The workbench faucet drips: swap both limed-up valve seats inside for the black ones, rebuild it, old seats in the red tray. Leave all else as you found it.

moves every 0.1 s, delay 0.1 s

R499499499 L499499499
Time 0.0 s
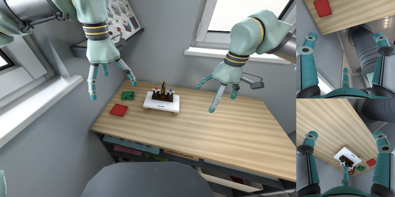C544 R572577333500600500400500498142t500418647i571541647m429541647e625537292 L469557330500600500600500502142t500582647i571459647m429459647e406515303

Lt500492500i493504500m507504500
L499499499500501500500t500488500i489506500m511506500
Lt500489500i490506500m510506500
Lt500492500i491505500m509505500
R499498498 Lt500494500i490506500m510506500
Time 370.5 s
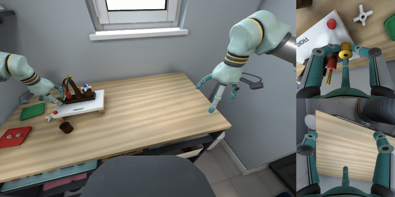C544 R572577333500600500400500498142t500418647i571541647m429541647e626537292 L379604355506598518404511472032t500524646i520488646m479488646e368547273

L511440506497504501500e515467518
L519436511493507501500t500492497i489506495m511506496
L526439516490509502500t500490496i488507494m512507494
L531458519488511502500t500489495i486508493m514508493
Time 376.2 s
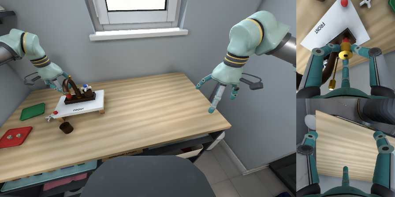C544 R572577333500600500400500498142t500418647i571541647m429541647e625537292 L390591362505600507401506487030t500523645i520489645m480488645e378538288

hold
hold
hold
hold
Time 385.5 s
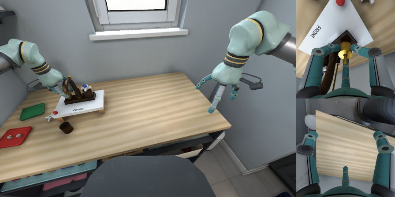C544 R572577333500600500400500498142t500418647i571541647m429541647e625537292 L390597361509599513401511488033t500524646i521488646m478487646e374544284

L501499499496456494500t500492497i488506495m511507495
L501499499499486498500t500487496i482510492m517509493
L500498499502522503500t500491497i486507494m513508495e503495503
L501498499505549507500
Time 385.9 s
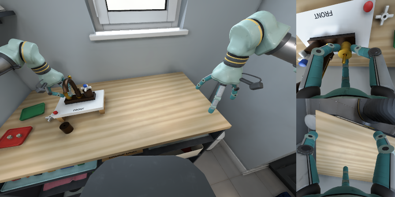C544 R572577333500600500400500498142t500418647i571541647m429541647e625537292 L390597361509599513420515442030t500522645i521489646m480488645e374545284

L501498499506567509500i488507495m511507495
L501498499505553507500t500496498i493504497m507503497
L500498499501514502500t500499500i500501500m501500500
L500499499498472496500t500501500i502499500m500499500
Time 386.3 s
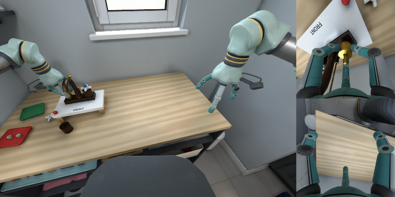C544 R572577333500600500400500498142t500418647i571541647m429541647e625537292 L390597361509599513401509495031t500523646i520488646m479489646e374543284

L500499499495442492500t500502500i503499500m499498500
L500499498495439492500t500499500i496501499m503502499
L501499498496456494500t500494498i491504497m507506497
L501499498499486498500t500490497i487507495m512507495
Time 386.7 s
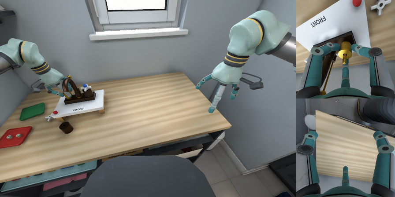C544 R572577333500600500400500498142t500418647i571541647m429541647e625537292 L390597361509599513415514449033t500524646i522488646m479488646e374544284

L501498499502522503500t500490496i486507494m513508494
L500498499505549507500t500491497i487506495
L500498499506567509500t500494498i491505497m509505497
L500498499505554507500t500497499i495503498m505502498
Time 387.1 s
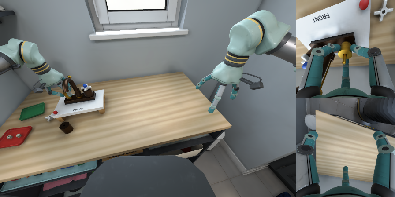C544 R572577333500600500400500498142t500418647i571541647m429541647e625537292 L390597361509599513411514457030t500523646i520488646m479489646e374544284

L500498499501514502500t500499500i500501500m501500500
L501498499498472496500t500501500i502500500m500499500
L501499499495442493500t500502499i503499500m499499499
L501499499495439492500t500501500i499500501m501500500e502502504
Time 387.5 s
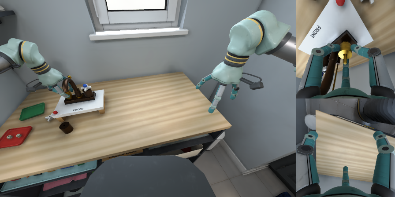C544 R572577333500600500400500498142t500418647i571541647m429541647e625537292 L390597361509599513403511480034t500524646i522488646m478487647e374544284

L500499499496456494500t500497500i497501500m504502499
L501499499499486498500t500492498i491505497m510506497
L500498499502522503500t500488496i486508494m514509494
L501498498505549507500t500491497i488506495m511507495
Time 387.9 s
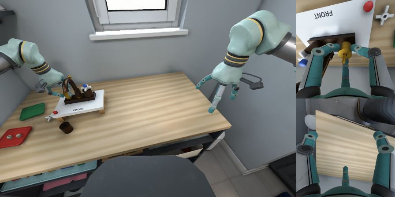C544 R572577333500600500400500498142t500418647i571541647m429541647e625537292 L390597362509599513421515441032t500523646i522488646m480488646e374544284

L501498498506567509500t500493497i492504496m508505496
L500498499505553507500t500497499i496503498m505503498
L500498499501514502500t500499500i500501500m501500500
L500498499498472496500t500501500i502500501m500499500
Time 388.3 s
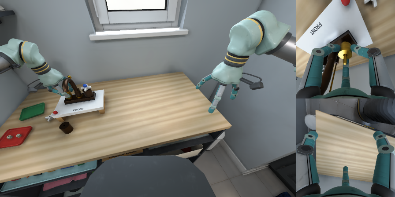C544 R572577333500600500400500498142t500418647i571541647m429541647e625537292 L390597361509599513401510495031t500523646i520488646m479489646e374543284

L500498499495442493500t500502500i503499501m499498500
L501499498495439492500t500499499i499501500m502501499
L501499499496456494500
L501499499499486498500m502502499
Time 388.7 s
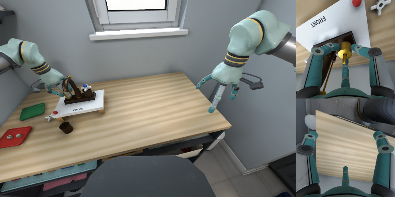C544 R572577333500600500400500498142t500418647i571541647m429541647e625537292 L390597362509599513415514449034t500524646i523488647m479487646e374544284

L501499499502522503500t500494498i492504497m507505497
L501499498505549507500t500490496i487506494m512508494
L501498499506567509500t500489496i486507493m514508494
L500498499505554507500t500495498i493504497m508504497
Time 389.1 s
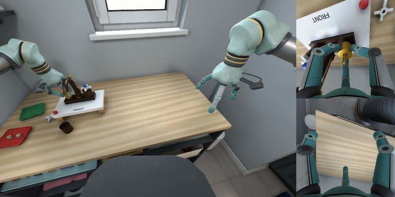C544 R572577333500600500400500498142t500418647i571541647m429541647e625537292 L390597361509599513407513465031t500523646i520488646m479489646e374544284

L500498499501514502500t500501500i501500501m501500500
L500498499498472496500t500502500i503499501m499498500
L500498499495442492500t500503500i504499501m498498500
L500499499495439492500t500497499i496502498m505503498e502502504
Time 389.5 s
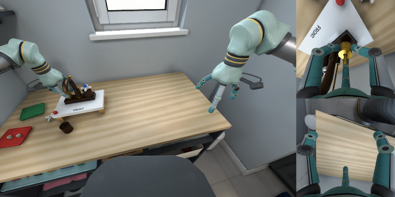C544 R572577333500600500400500498142t500418647i571541647m429541647e625537292 L390597362509599513403511481034t500525646i522488646m478487646e374544284

L500499498496456494500t500492498i489506496m511507496
L501499498498476497500t500487496i483509493m517510493
Li483509493m516510493
Li484508493m514509493
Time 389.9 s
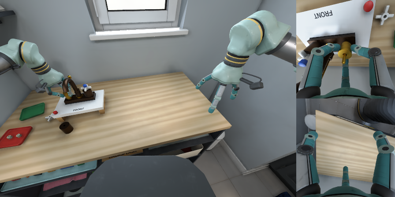C544 R572577333500600500400500498142t500418647i571541647m429541647e625537292 L390597361509599513421515440030t500523646i521489646m480488646e374544284

Lt500491496i487506494m512508494
Lt500493497i489505495m510507495
Lt500494498i490504496m509506496
Lt500495498i491503496m508506496
L501498499501510501500
L500498499503531504500i491503497m508505497
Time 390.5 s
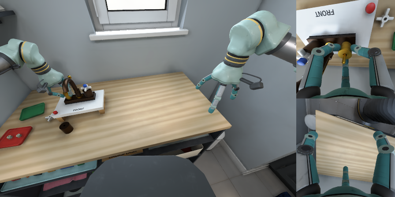C544 R572577333500600500400500498142t500418647i571541647m429541647e625537292 L390597361509599513423515438031t500523646i521489646m480488646e374544284

L500498499505552507500t500494498i490504496m509506496
L500498499506567509500t500493497i490506496m511506495
L501498499505554507500t500496499i494503498m507503498
L501498499501514502500t500499500i500501500m501500500
